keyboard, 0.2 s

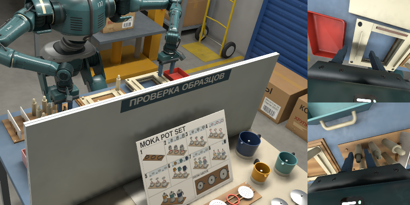R -249 1005 1257, 0 100 0, -81 0 -59, 33. L 205 985 1665, 0 100 0, -81 0 -59, 66. Base. Camera 1067, 8 58 81, 99 -14 0

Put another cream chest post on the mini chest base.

R> f12
